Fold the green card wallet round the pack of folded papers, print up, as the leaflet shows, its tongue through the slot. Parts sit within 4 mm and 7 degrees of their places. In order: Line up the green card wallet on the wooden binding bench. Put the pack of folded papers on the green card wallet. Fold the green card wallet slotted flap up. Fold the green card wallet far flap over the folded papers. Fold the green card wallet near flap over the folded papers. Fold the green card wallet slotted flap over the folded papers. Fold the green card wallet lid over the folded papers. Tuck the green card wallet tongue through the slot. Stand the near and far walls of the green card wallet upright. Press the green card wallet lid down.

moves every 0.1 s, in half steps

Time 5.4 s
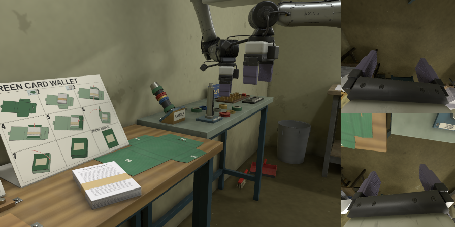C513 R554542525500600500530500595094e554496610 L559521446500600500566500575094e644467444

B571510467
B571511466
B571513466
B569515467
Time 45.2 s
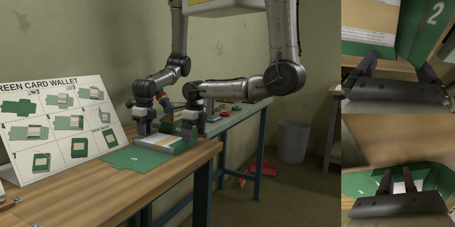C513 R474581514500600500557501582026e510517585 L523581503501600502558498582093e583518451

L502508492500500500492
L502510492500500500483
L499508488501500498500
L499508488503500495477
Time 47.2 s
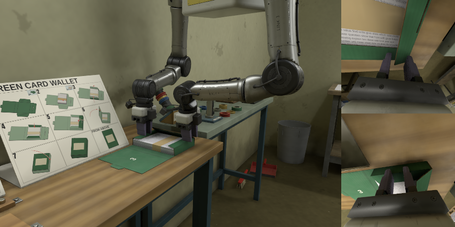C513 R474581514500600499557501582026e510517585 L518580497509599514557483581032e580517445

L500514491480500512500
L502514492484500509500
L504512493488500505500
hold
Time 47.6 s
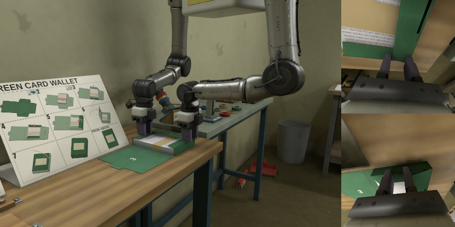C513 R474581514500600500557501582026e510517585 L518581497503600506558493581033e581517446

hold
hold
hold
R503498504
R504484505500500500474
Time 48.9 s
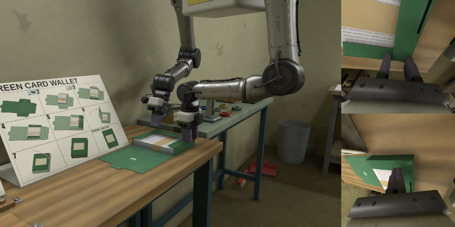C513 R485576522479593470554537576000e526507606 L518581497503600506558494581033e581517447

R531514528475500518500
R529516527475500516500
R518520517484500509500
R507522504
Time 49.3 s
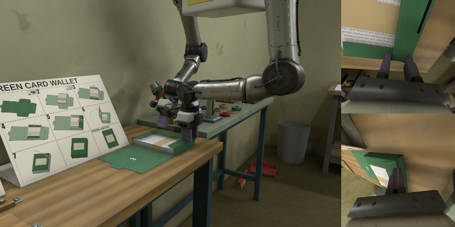C513 R490579527469584456549554569000e534501613 L518581497503600506558494582033e581517447

R498520495
R497518494
R498512495
R499510497500500500500 L503510495
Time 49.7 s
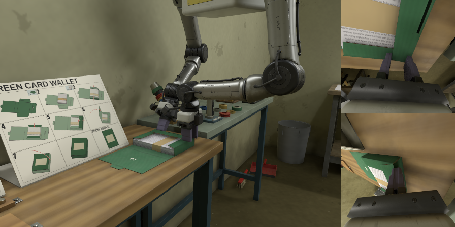C513 R490582526468584455548555568000e534502611 L518581497503600505558494581032e581517447

hold
hold
hold
R501508498 L503502495
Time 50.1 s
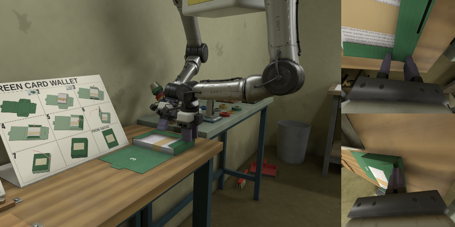C513 R490582526468583455548555568000e535502611 L518581497503600505558494581032e581517447

R502508501 L503490495
L503466495
L497446489500500500517
L473454465
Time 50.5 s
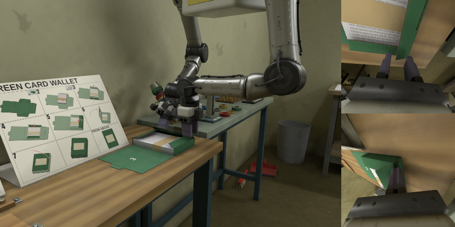C513 R490581527468583455548556568000e535502611 L518574496504600505558494582033e581517445

L446476435497500501500
L429490421
L423496423
L419502430
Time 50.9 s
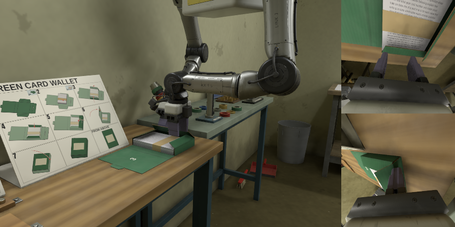C513 R490582527468583455548556568000e535502611 L505571482503600504558495582050e573516438

L416508437499500502500
L411512441
L410516443
L412516444
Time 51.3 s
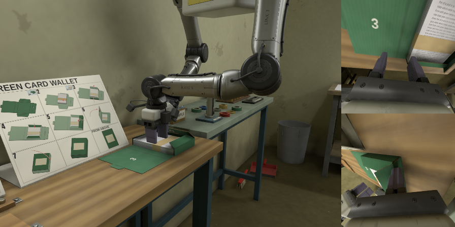C513 R490582527468583455548556568000e535502611 L486574470503600504558495582050e559514435

L412516444
L412518444497500501500
L414524445
L426542452499502502500
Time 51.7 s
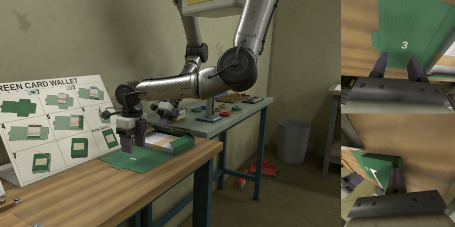C513 R490582527468583455548556568000e535502611 L467578458503600503558496582050e542510436

L442558460
L469546477499500502500
L489522492
hold
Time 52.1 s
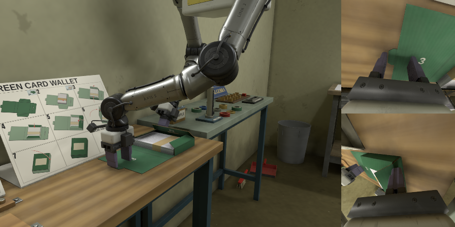C513 R490582527468583455548556568000e535502611 L459587453502600503558496581050e532508439

L501502498
hold
hold
hold
L501508498497500501500
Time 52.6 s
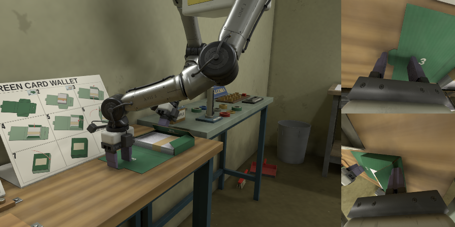C513 R490582527468583455548556568000e535502611 L459587453502600503558497581050e532508439

L500514496497498501497
L501514498
L499506497
L499506497
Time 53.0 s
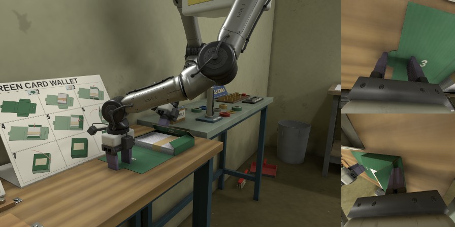C513 R490582527468583455548556568000e535502611 L459589453502600503558497582048e531508440

L499506497499500502497
L499508497
L501508498497500501497
L500506500493500505500
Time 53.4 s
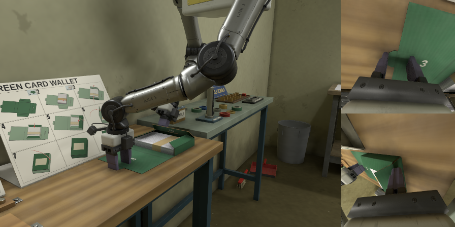C513 R490582527468583455548556568000e535502611 L459589453502600502558498582045e531507440

L502504501485500510497
L504502502482500513500
L504502502482500513500
L499498497
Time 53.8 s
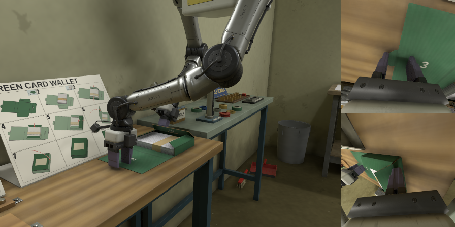C513 R490582527468583455548556568000e535502611 L459588453493599490557512581044e535509440

L496496491501500498500
L496500491515500490500
L497504494524500485500
L499506497517500489500
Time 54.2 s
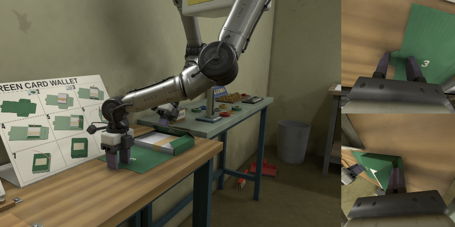C513 R490582527468583455548556568000e535502611 L458588452501600501557498582042e532508439

L500508500506500497497
L500508500
L500508500
hold
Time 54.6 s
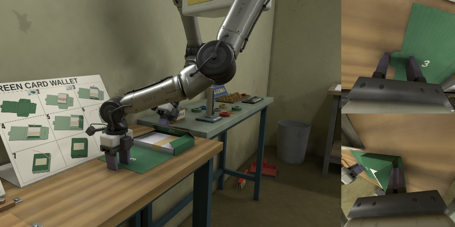C513 R490582527468583455548556568000e535502611 L458589452502600503557497582040e530507440

hold
L501508498499500502497
L501508498497500501500
L502506501489500508497
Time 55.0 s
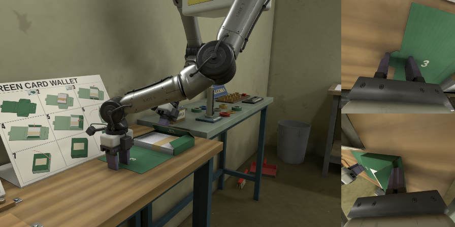C513 R490582526468583455548556568000e535502611 L458589452502600502557498582038e530507440

L504504502482500513500
L504504505485500510497
hold
L503508504499500502497
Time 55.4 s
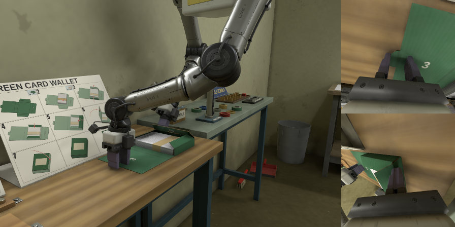C513 R490582526468583455548556568000e535502611 L458588452496600494557508582036e533508440

L503508504500500500500
L504508505500500500497
hold
L504508505500500500497
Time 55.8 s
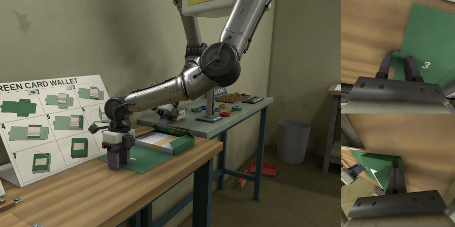C513 R490582526468583455548556568000e535502611 L458588452496600494557508582034e533508440

L506506506494500503500
L507504508485500510497
L509502509482500513500
L508500511484500512497
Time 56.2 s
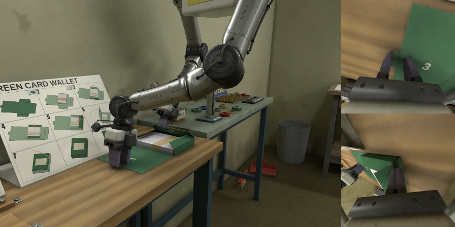C513 R490582526468583455548555568000e535502611 L458587452488598483556520580031e536510440

L511500513493500505497
L513498518504500497500e506502494
L517500520514500491500e501500494
L516502517518500487500
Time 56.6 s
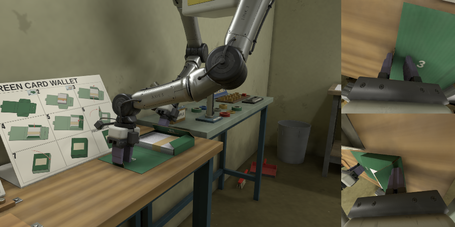C513 R490582527468583455548556568000e535502611 L460586455490599486557517581029e537510439

L511502513518500487500
L510504512517500489500
L510506512515500490500
L509506509511500492500
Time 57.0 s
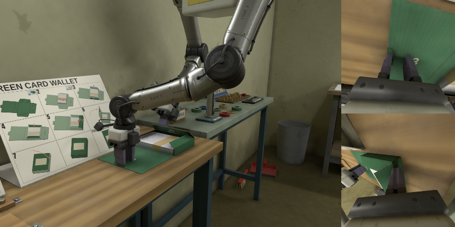C513 R490582527468583455548556568000e535502611 L462587457499600498557503582029e536510440

L505506507506500497500
L504506505
hold
hold
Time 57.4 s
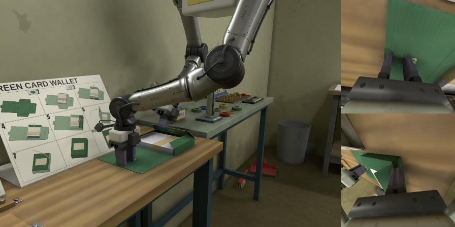C513 R490582526468583455548556568000e535502611 L463588458499600499558501582029e536510440

L500488500501500498500
L500468500
L497466496
L498480495
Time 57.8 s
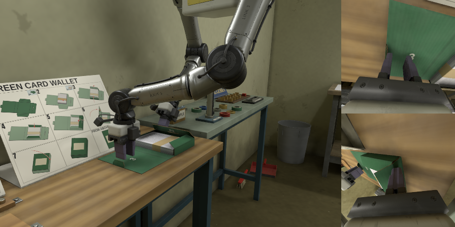C513 R490582527468583455548556568000e535502611 L463583458500600500557500582029e537510438

L498494495
hold
hold
hold
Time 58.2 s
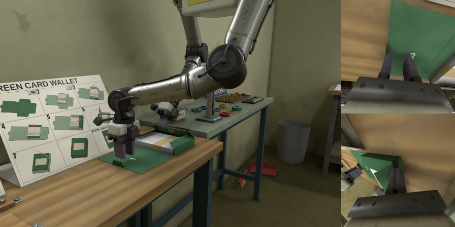C513 R490582527468583455548556568000e535502611 L462582458500600500557500582029e537510438

hold
hold
L514498474500498500500
L527498449500496500500
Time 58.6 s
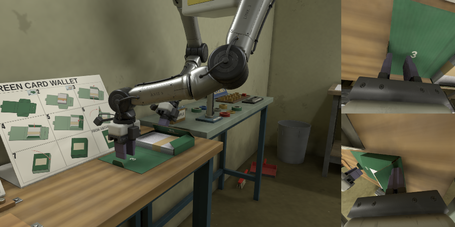C513 R490582527468583455548556568000e535502611 L464582455500600500557500582029e538510437

L528504434500494500500
L516508436500492500500
L499518438500492500500
L487526443
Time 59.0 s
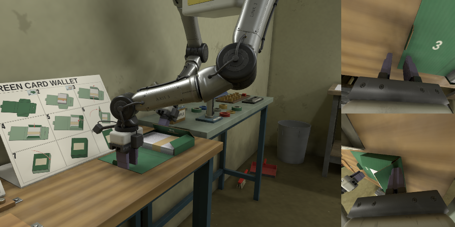C513 R490582527468583455548556568000e535502611 L466585441500600500552500585029e542509431

L486528463499498502500
L495526484
L500516496
L500506500500500500500
